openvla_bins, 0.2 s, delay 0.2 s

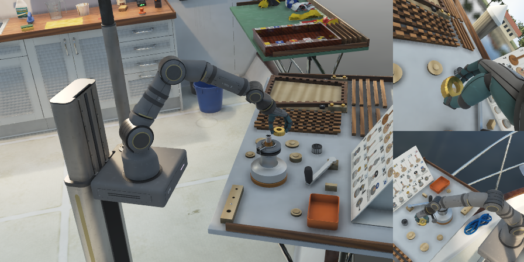R 320 -4 1801, 7 87 48, 96 -20 22, 41, tips 13 13 105, 17 67 105, 3 66 106. Base. Camera 1003, -8 -87 -48

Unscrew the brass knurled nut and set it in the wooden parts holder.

131 145 143 127 133 130 83 127 128 127 128 128 128 128 128 128 128 128 128
